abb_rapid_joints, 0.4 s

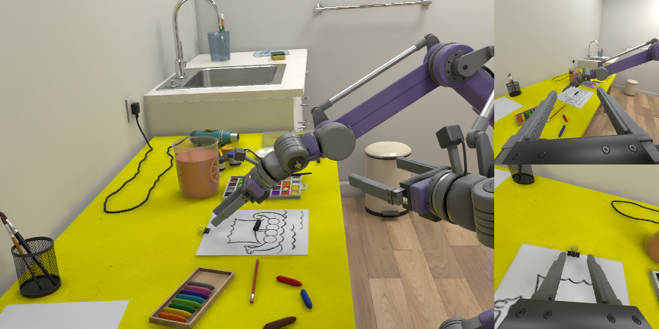R joints -16 37 106 152 -33 25, 719 -10 43, 77 -1 -64, 7 -99 10, 42. L joints 55 17 107 92 113 87, 380 383 281, 52 -85 -7, -85 -52 11, 80. Torso joints 163. Camera 472 1252 588, 12 -94 -31, -99 -11 -7
T_ROB_R: MoveAbsJ [-16.1,36.7,106.3,151.9,-32.8,25.3], vmax, fine, tool0;
T_ROB_R: g_MoveTo 42.0;
T_ROB_L: MoveAbsJ [54.5,17.2,107.5,92.0,113.1,87.4], vmax, fine, tool0;
T_ROB_L: g_MoveTo 80.0;
Set_torso [163.0];

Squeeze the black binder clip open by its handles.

T_ROB_R: MoveAbsJ [-13.9,41.9,102.5,154.4,-32.0,22.5], vmax, fine, tool0;
